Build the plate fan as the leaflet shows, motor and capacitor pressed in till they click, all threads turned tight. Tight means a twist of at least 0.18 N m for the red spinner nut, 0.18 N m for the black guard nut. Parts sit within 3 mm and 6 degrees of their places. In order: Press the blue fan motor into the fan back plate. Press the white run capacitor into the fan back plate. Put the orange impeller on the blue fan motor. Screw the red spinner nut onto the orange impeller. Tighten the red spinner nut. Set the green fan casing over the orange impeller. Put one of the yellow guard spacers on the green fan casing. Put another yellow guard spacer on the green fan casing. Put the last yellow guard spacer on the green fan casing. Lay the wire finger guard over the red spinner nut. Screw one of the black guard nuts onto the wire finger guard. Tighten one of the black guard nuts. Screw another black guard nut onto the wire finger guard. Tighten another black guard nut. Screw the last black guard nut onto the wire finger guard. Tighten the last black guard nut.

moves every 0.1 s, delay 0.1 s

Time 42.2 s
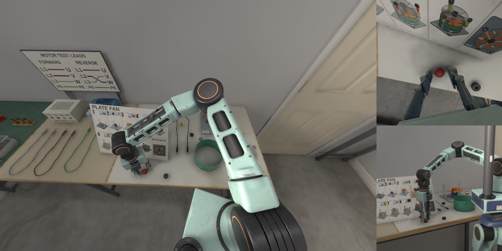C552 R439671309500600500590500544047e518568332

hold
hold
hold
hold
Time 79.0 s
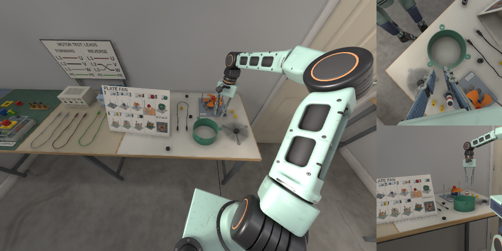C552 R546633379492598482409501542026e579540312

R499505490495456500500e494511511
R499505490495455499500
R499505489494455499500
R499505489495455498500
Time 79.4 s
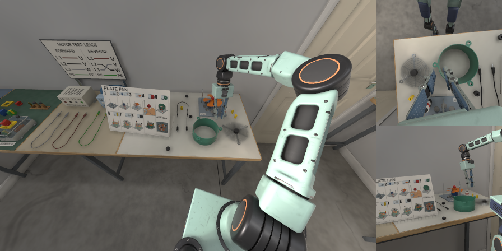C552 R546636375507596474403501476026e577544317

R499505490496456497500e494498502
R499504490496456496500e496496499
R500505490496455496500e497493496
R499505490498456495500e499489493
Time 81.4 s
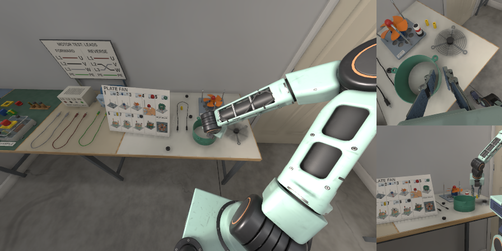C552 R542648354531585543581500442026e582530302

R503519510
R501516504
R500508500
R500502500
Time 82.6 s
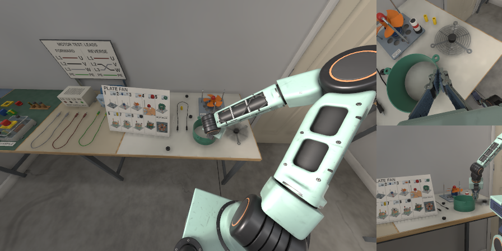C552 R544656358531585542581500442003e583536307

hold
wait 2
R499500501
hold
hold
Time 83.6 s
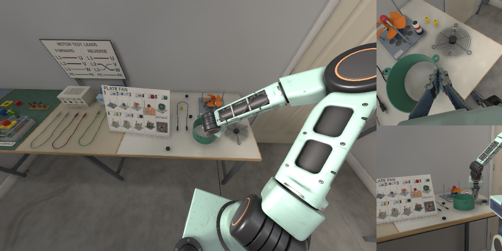C552 R543651358530585543582499443002e583535305

R506444517501493501500e504467455
R508446527501490500500e506477461
R511452536501489500500e509490472
R513460544501489500500e513501486
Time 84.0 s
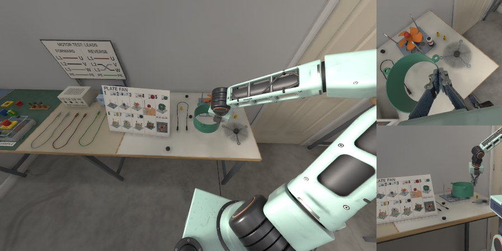C552 R546628367524586546588500453002e585522288

R515465549502488500500e516509497
R516472552502487500500e517516506
R517477555502487500500e516522513
R517483557502488501500e514526520
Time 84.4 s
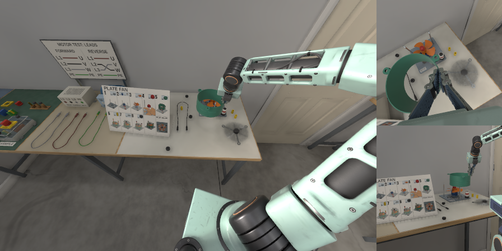C552 R553614389516586549596500470002e591526287

R517488558502489501500e511529525
R518493558502489500500e507532529
R518498558502490500500e502534532
R517504557502493500500e496535533
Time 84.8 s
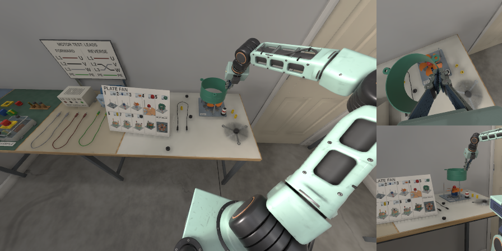C552 R561610414506586551599500487002e596539298

R515510551502495500500
R511514537
R506514522
R502509509
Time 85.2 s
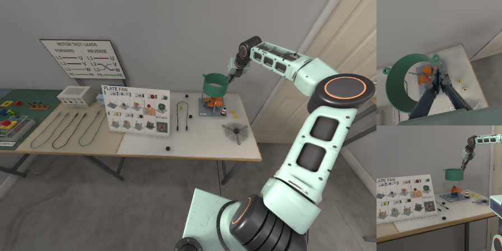C552 R567615433503585552600501493002e592553312

hold
hold
hold
R501514500500499500500
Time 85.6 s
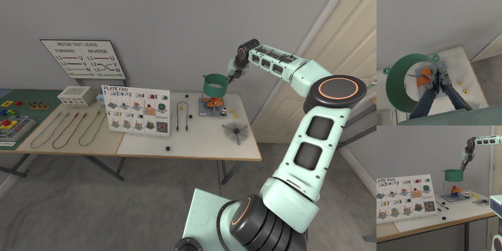C552 R567616435504585553600500493002e591554314

R501529501499498500500
R501536501499498500500e506518504
R500534500500498500500
R500530499
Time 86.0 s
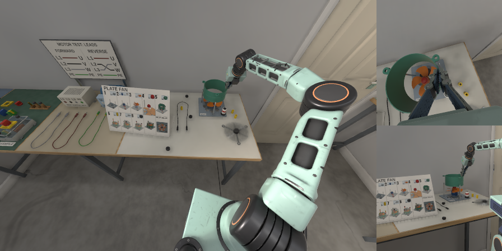C552 R568629435503585552600499496002e593559315

R500523499
R499512499
hold
hold
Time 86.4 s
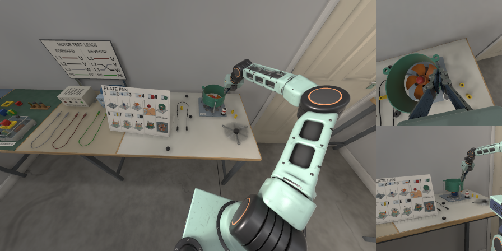C552 R568637435503585552600499497002e594563316

R500499500
R500500500
R500502500500501501500
R500504500
R500505500
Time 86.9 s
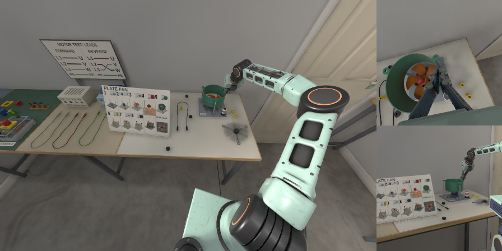C552 R568638435503585552600499496002e593563316

R501505499500501500500
R500505499
R500504500
R500504500
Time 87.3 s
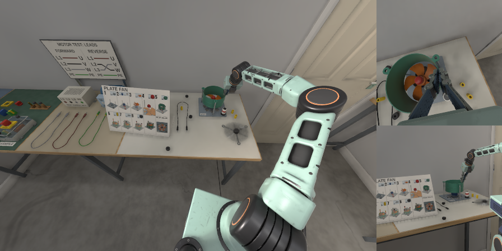C552 R568640435504585552600499495002e593564317

R500504499
R500505500
R500505500
R500503500
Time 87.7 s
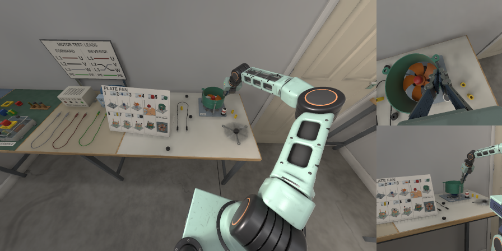C552 R568643435503585552600499495002e593565317

hold
hold
R500511500500501501500e501509503
R500522500e502514503
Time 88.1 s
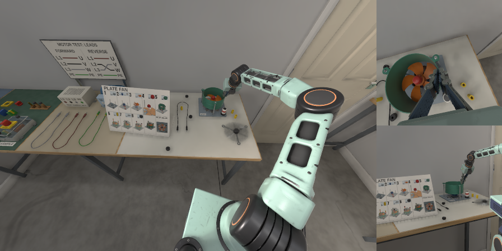C552 R568644435504585552600499495002e593565317

R500526500e501512503
R501520500e500510504
R501511500e500506502
Re500502501
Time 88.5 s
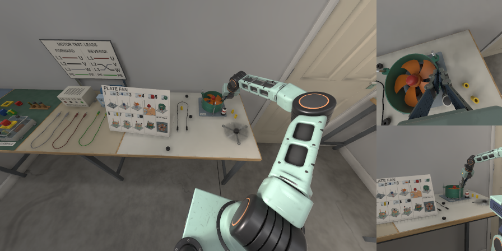C552 R568653435503585552600499495002e594571318

R500501499500501500500
hold
hold
R500501500500500500510
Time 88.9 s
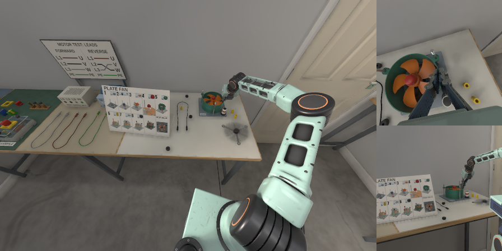C552 R568654435504585552600499495002e594571318

R501501500500500500508
hold
R500500501
hold
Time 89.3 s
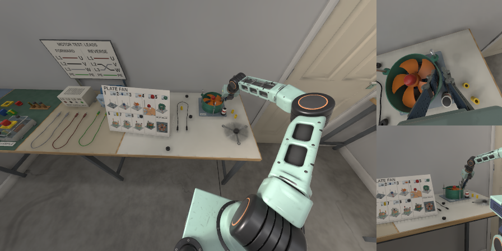C552 R568654435504585552600499495014e594571318

hold
hold
R500485499500500500524
R502471498
R509471491501502500500e509483487
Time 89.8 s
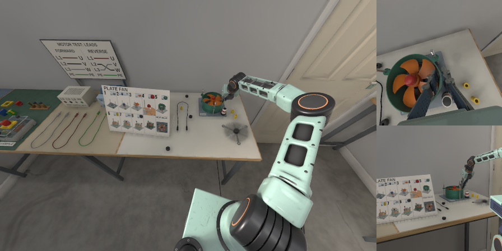C552 R568652435504585552600499495014e594570318

R517485483502503500500e517485480
R524502475504504500500e522487475
R528515471505506500500e524490472
R527527471505506500500e522498476
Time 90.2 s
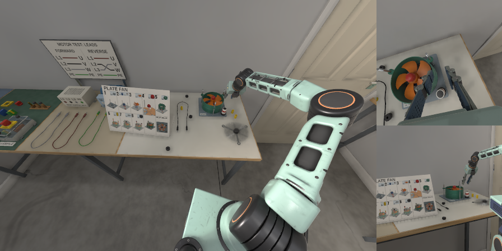C552 R575645428506583555600499490038e600562310

R523533475505505500500e518505482
R515531484503503500500e512510491
R507522493e506511498
R502512498e502507501
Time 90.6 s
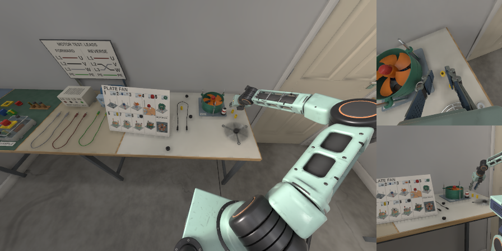C552 R585657418510579561599500483038e608564302

Re500502501
hold
hold
R501510505500501500500
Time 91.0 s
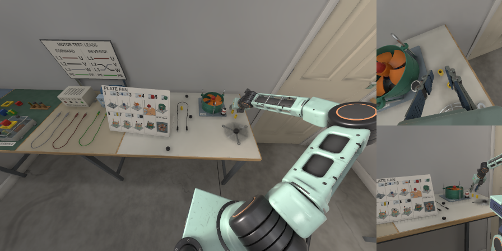C552 R585661417511579560599500483038e608566302

R502519509
R501520508501500501500
R501515504
R501508501
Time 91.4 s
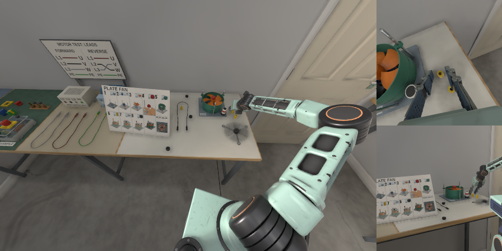C552 R586668420510579561598501482038e608570305

hold
hold
R500500500500500500471
R500500500
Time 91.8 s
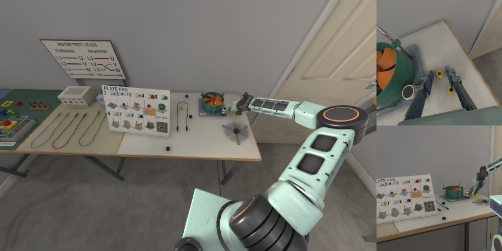C552 R586669420510579561598501483038e608572306

hold
hold
hold
hold
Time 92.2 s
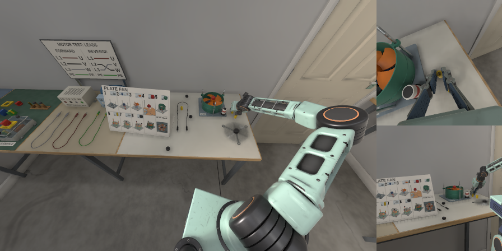C552 R586669420510579561598501482017e608572306

hold
hold
R498482503e499491498
R495464507e495479498
R490453514499500499500e488476504
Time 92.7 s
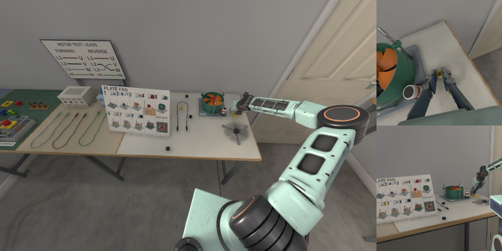C552 R586666420510578561598501482016e607570305

R485450524e483480510
R480451530e479486516
R478453533e476491519
R477457536e472496523
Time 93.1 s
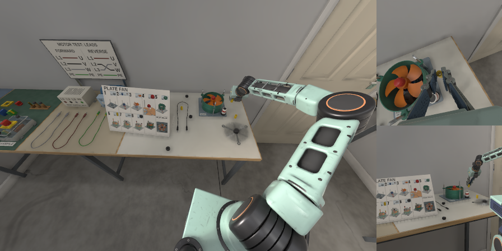C552 R580645430511579560598500483016e601562309

R476465536e470502525
R481483529
R488499519
R495504509
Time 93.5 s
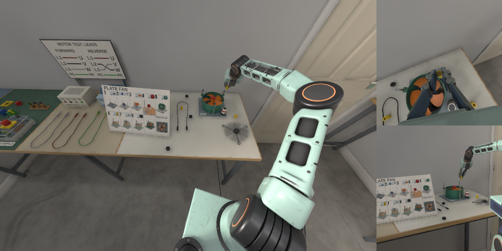C552 R570630444511579560598500482016e589562319

R499501502500499500500
R500500500500499500500
hold
hold
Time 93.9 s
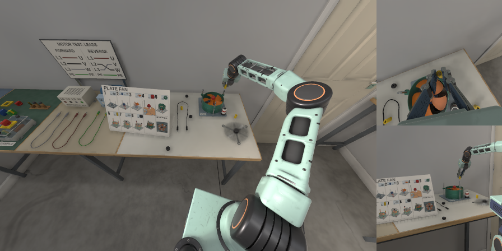C552 R568631447510579560599500483016e587563321

R501503500
R501505500
R500506501
R500505501
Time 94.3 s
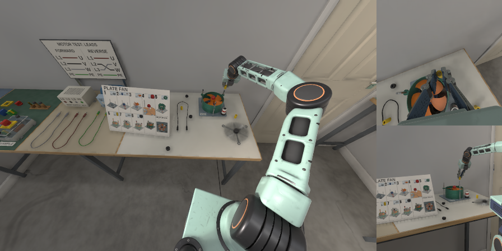C552 R569632447510579561599500483016e587564321

R500504500
R500504500
R500505500
R500505500
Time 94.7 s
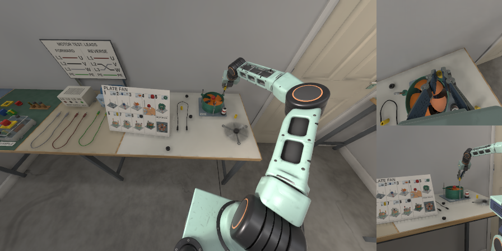C552 R569634447510579561599500483016e587565321

R500505500
hold
hold
R500512500
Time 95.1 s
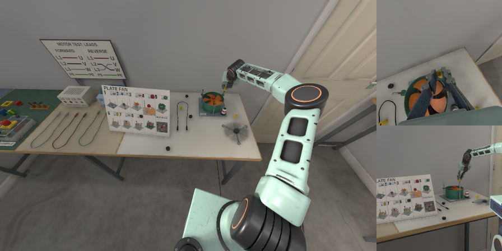C552 R568636447510579561599500483016e587565321

R500523500
R500524500
R500517500500500500513e501510503
R501509500e501507502
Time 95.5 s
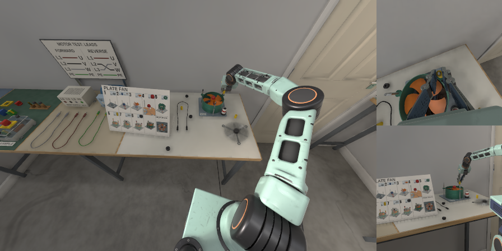C552 R568643447510579561599500483016e587568322

Re500502501
R500500500
hold
hold
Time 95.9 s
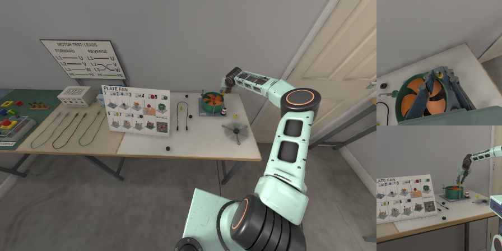C552 R569646447511579560599500483030e587570323

hold
R500480500500500500508
R501463498e501483495
R505466488499501500500e508482489
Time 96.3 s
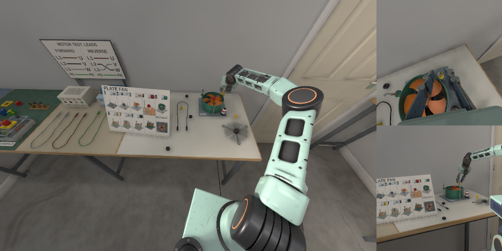C552 R569640447511579561599500483036e587568322

R510484478499502500500
R516504466499503500500
R521521455498504501500
R523531450498505501500e528492472
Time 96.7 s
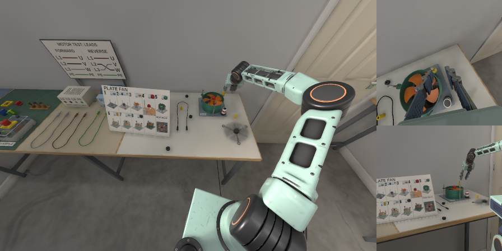C552 R574636435513580559598499479038e593559315

R523537450498505501500
R522539452497505501500
R521539455497505501500e519503480
R515533466e516507485
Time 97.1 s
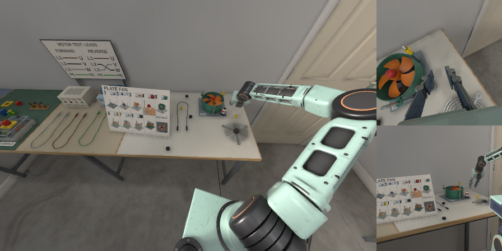C552 R584652413516581556596500472038e604556303

R509524478e511507490
R505512489
hold
R500500500
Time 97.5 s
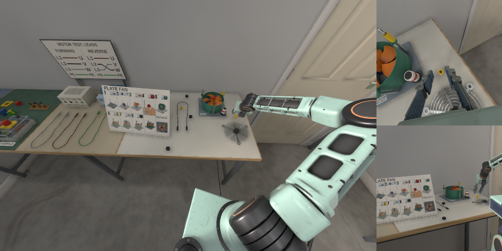C552 R588661405517582555596500471038e609559298

hold
R500502501
R502510504
R504518507
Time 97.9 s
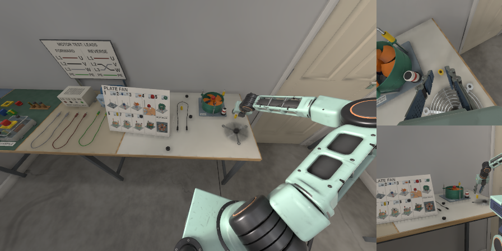C552 R588661405517582555596500471038e609559299

R503519507
R501515504
R501508501
hold
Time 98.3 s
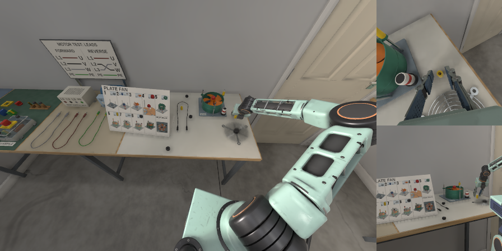C552 R589669408517582555596500471038e609564302

hold
R500500500500500500471
hold
hold
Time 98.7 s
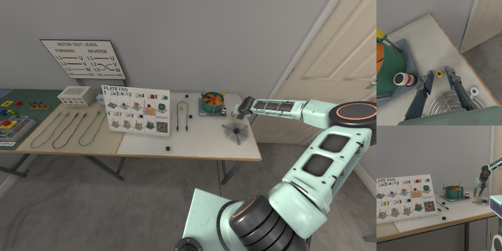C552 R589669408517582555596500471033e609565302

hold
hold
hold
hold
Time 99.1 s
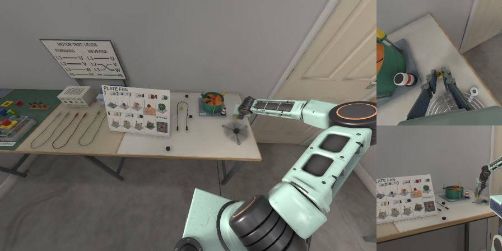C552 R589669408517582555596500471017e609565302

hold
R497480501500499500500e499488495
R492459501500497500500e497475491
R479448501500494499500e492468492
R465449504500492499500e488469495
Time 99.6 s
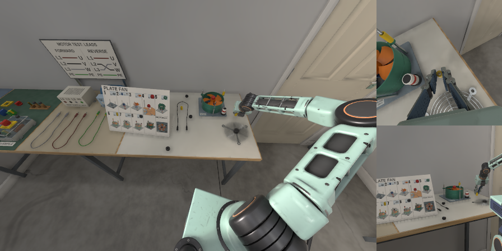C552 R587660408516582555596500473016e608559300

R454454506499490500500e484474501
R448460507499489500500e484480504
R444466507500489500500e483485508
R444473506500491501500e481489512
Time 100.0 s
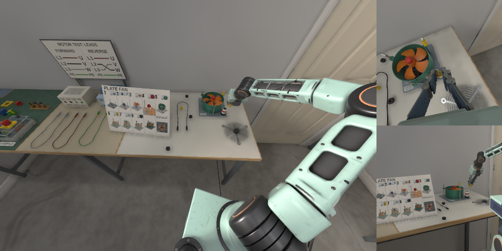C552 R569640410508582556599499487016e602548299

R455484505500495501500e483493513
R467492504e486497512
R484498503e493500506
Re498501502
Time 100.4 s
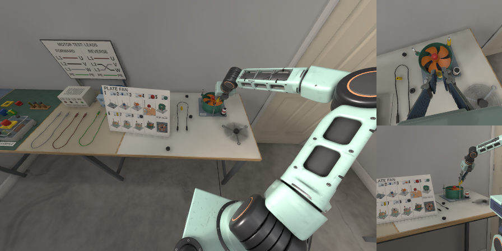C552 R549632412503582557600500495016e594545305

hold
hold
hold
R500502500
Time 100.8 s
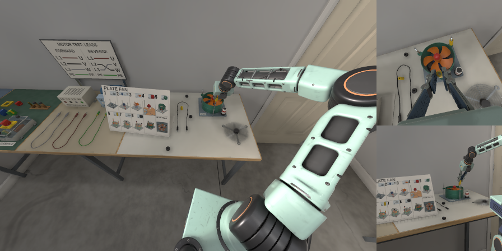C552 R548631413503582557600500495016e594545305

R499504500
R499506501
R500506501
R500505500
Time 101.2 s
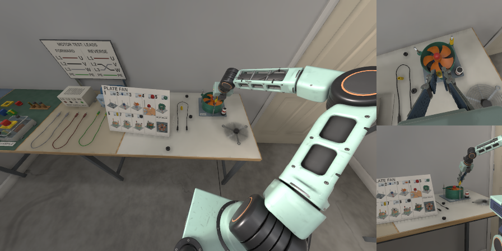C552 R547633413503582557600500495016e594545306

R500505500
R500505500
R500504500
R500504500
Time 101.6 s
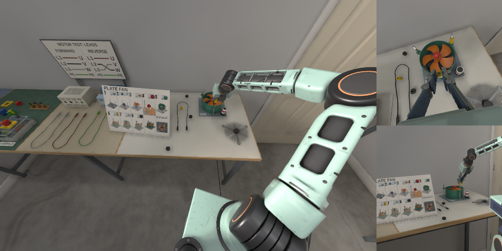C552 R547636413503582557600500495016e594546307

hold
R501501500
hold
hold
